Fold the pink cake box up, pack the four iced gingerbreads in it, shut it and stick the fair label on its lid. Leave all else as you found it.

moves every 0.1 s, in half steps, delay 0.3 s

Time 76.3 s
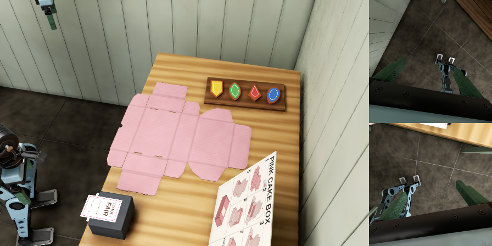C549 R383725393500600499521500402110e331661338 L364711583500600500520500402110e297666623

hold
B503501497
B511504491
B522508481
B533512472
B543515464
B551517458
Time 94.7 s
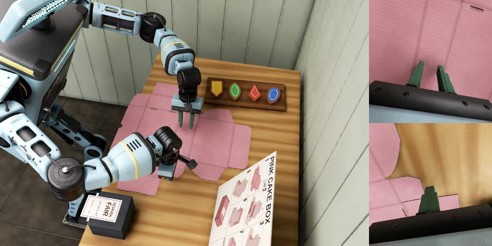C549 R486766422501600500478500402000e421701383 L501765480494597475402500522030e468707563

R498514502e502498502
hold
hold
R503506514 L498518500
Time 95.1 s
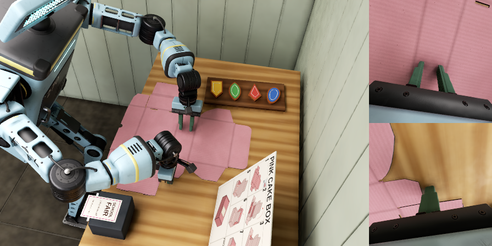C549 R486771422501600500478500402000e420703384 L501769480495597475402500522030e468709563

R506504526 L498524500
R506498524504500500500
R503492512508500499500
R505486508518500497500
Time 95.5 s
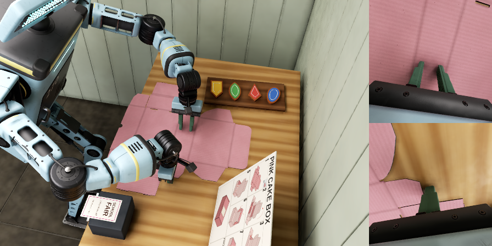C549 R486771424501600500478500402000e421702384 L501769480495597475402501522030e468709563

R505480510526500494500
R505476516529500492500 L498524500
R508474521529498492500
R508476531530498494500
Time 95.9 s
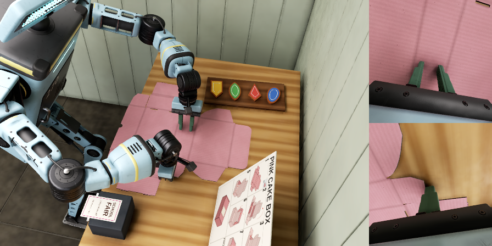C549 R486770425502600507478508403000e421703384 L501769480495597475402500522030e468709563

R511476541528498494500
R514476551520498497500 L498524502
R514480557 L498524502
R514482547498500500500
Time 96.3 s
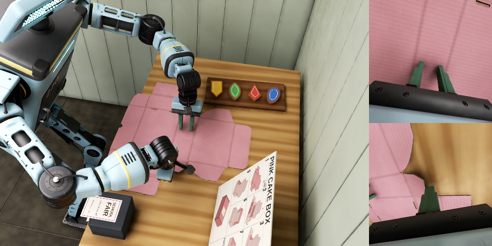C549 R487764428507596527479528406000e416704379 L501769480495597475402501522030e468709563

R511486545492500501500e528486524
R512496547488500503500e537484533
R514506547484500503500
R513520541482500503500
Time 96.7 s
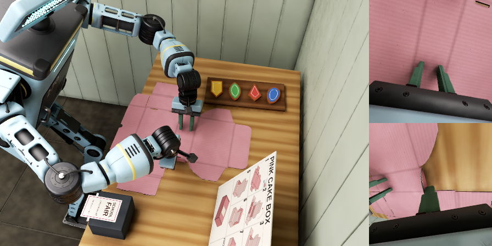C549 R489759439507595531480531407000e419704382 L501769480495597475402501522030e468709563

R510532533482500505500
R508536523482500505500
R505536516482500505500
R502530506484500503500
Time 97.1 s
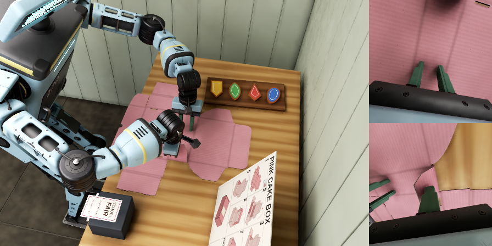C549 R491761448505598519479520404000e427702391 L501769480495597474402501522030e468709563

R502526502486500503500
R502518500
R502512500
R502508498
